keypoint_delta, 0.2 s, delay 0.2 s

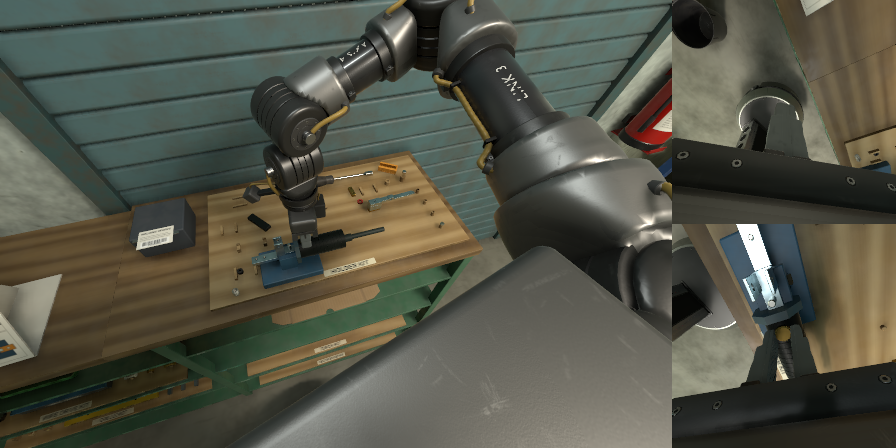R -66 485 343, 0 100 0, -19 0 98, 16. L -499 401 73, 0 100 0, 36 0 93, 0. Base. Head -30 52. Camera 593, 0 79 62, 100 0 0

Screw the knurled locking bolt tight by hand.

R501500499502500485497500515 L500500500502500504499500495 B500500500
